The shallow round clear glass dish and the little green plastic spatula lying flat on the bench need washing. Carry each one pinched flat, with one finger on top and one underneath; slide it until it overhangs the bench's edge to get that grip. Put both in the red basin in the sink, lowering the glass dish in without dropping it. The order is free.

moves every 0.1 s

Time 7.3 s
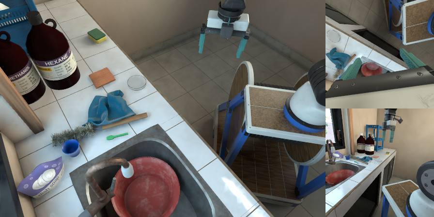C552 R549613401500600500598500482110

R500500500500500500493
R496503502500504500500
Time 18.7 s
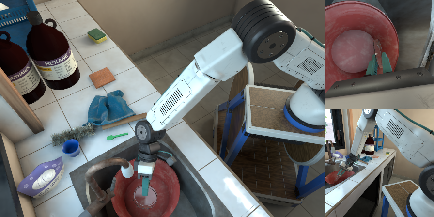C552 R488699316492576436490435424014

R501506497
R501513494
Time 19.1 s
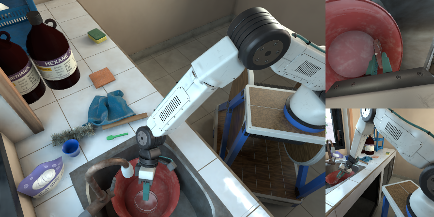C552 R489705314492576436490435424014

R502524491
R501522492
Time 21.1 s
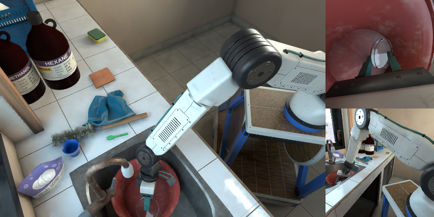C552 R490722312494588452489452413042

R500505502505500499500
R500505502505500500500
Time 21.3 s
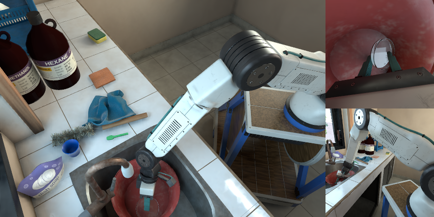C552 R490723313494589455489455411042

R500503503504500500500
R501502505
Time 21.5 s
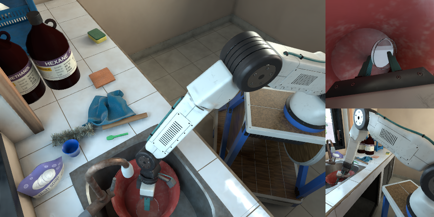C552 R490724314494590458488457410042

R501501506
R501500506
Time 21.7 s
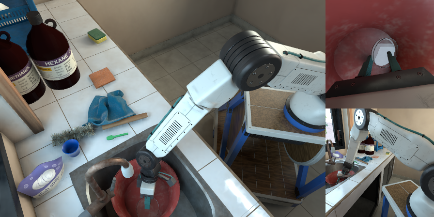C552 R490724315494590458488457410042

R501499506
R501500506
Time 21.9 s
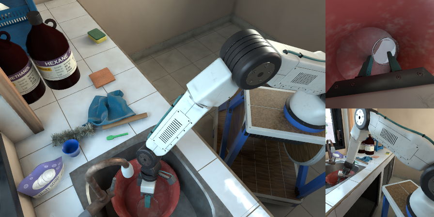C552 R490724316494590458488457410042

hold
R500500501
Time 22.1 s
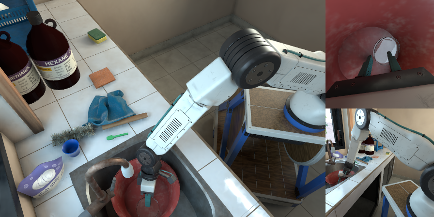C552 R490724317494590458488457410042

hold
hold
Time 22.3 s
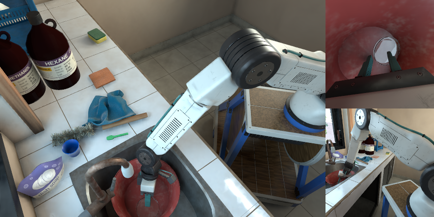C552 R490724317494590458488457410042

R501491501
R500481502501500500495
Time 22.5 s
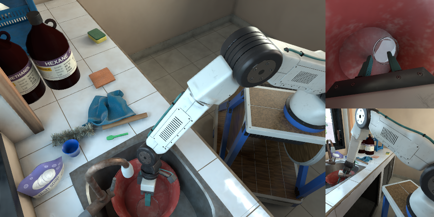C552 R490722317494591458488458410042

R499469505
R497461508501499500500
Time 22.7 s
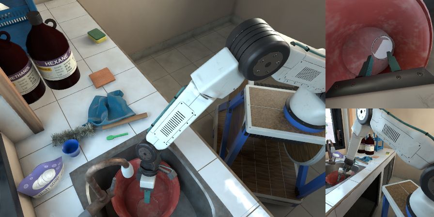C552 R490714319494591459489458410037

R492456514503497500500
R487455518506495500492
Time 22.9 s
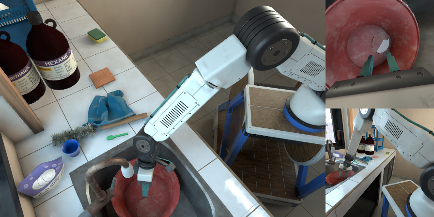C552 R488704322495592461491461408028

R484454522507494501500
R483456524507493500500
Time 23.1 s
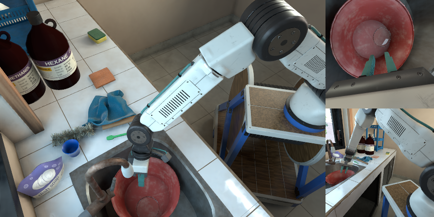C552 R484694327496594466496466406029

R479459527509492499500
R475464530511490498500
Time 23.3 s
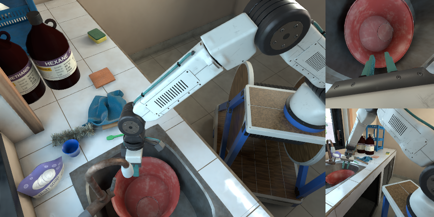C552 R479685333499596473502473404029

R471473535513489497500
R468481539514488497500
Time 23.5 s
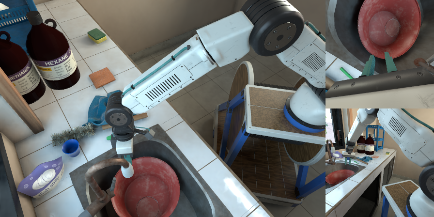C552 R472680341504598483511483402029

R467484542514487498500
R469486543512488499500
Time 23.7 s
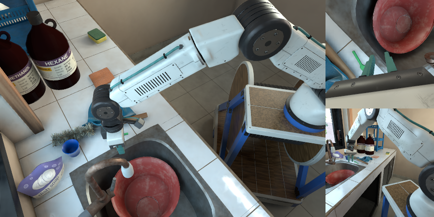C552 R465676351506600494520492402029

R472494539509491499500
R476502534506494500500
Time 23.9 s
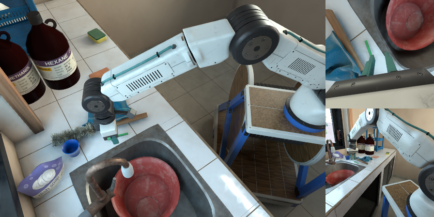C552 R459675359507600500526498403029

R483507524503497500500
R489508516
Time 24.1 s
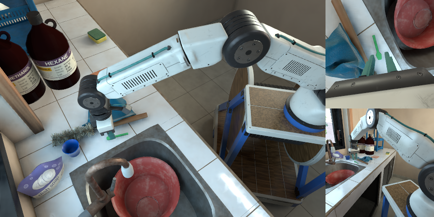C552 R456677364507600501527499404029

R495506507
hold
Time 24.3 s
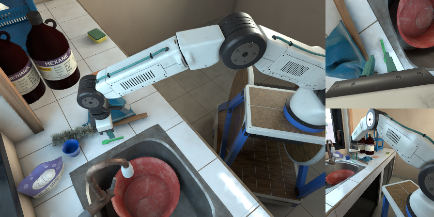C552 R455678365507600501528499404029

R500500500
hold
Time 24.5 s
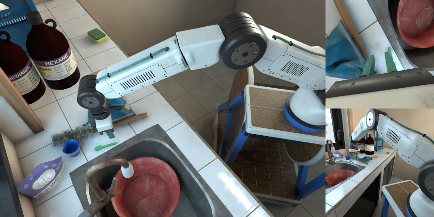C552 R455678365507600501528499404029

hold
R494500493501499500500
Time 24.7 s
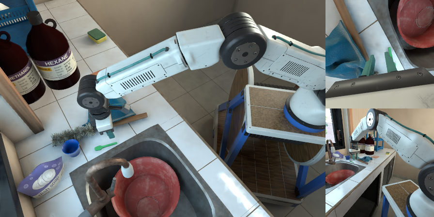C552 R454678365507600502528500404029

R487500485501498500500
R481501477500497500500
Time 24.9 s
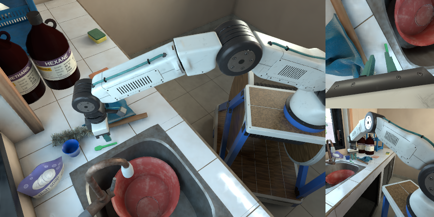C552 R451678361507600502529500404029

R477499474500497501500
R481500477500497500500
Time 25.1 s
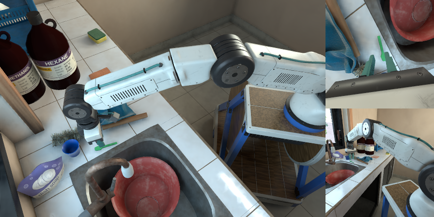C552 R446678355507600503532500405029

R486500483
R492501491
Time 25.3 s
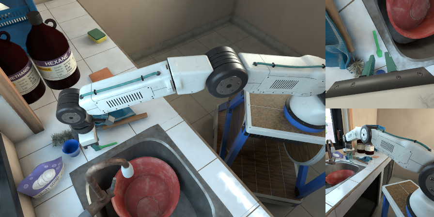C552 R443678352507600503533500405029

hold
hold
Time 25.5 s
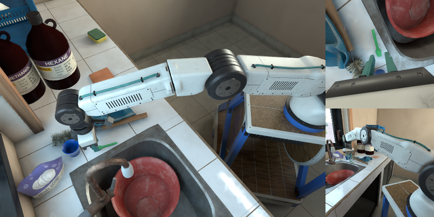C552 R443678352507600503533500405029

hold
R500499500500499500500
